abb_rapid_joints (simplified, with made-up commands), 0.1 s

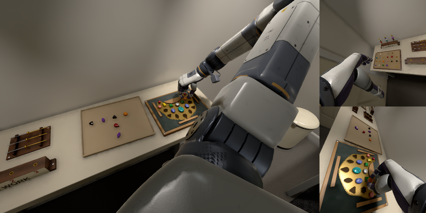R joints 20 119 -77 97 8 38 67, 272 -609 64, 1 0 -100, 89 45 1, 7, tips 15 31 124, 15 61 125, 6 44 71, -10 40 63, -21 40 57. L joints 98 52 -62 100 74 -97 43, 568 262 377, 0 0 -100, -100 0 0, 96, tips 15 12 123, 21 -106 124, 4 -106 125, -13 -107 122, -28 -104 102. Torso joints 694. Head -59 46. Camera 91 -69 567, 36 -60 -72, -86 -51 0
T_ROB_R: MoveAbsJ [20.1,119.5,-77.4,96.5,7.9,38.1,67.0], v10, fine, tool0;
T_ROB_R: g_MoveTo 6.6;
T_ROB_R: Set_thumb [15.0,30.8,124.4];
T_ROB_R: Set_index [15.5,60.9,125.1];
T_ROB_R: Set_middle [6.4,44.0,71.3];
T_ROB_R: Set_ring [-10.2,40.4,63.3];
T_ROB_R: Set_little [-21.2,39.6,57.2];
T_ROB_L: MoveAbsJ [98.4,51.8,-62.2,100.4,73.8,-97.4,43.4], v10, fine, tool0;
T_ROB_L: g_MoveTo 96.0;
T_ROB_L: Set_thumb [15.1,12.0,123.1];
T_ROB_L: Set_index [21.1,-105.7,124.2];
T_ROB_L: Set_middle [4.0,-106.2,125.3];
T_ROB_L: Set_ring [-12.5,-106.9,121.5];
T_ROB_L: Set_little [-28.1,-104.4,102.2];
Set_torso [694.0];
Set_head [-59.0,46.0];

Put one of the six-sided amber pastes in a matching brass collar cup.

T_ROB_R: MoveAbsJ [21.7,119.7,-81.2,95.7,9.4,38.3,65.2], v200, fine, tool0;
T_ROB_R: g_MoveTo 2.9;
T_ROB_R: Set_thumb [15.0,33.6,123.9];
T_ROB_R: Set_index [15.3,58.8,124.6];
T_ROB_R: Set_middle [6.3,43.9,71.0];
T_ROB_R: Set_ring [-10.3,40.5,63.0];
T_ROB_R: Set_little [-21.5,39.4,57.1];
T_ROB_L: MoveAbsJ [98.4,51.8,-62.2,100.3,73.8,-97.4,43.3], v10, fine, tool0;
Set_head [-58.9,46.0];
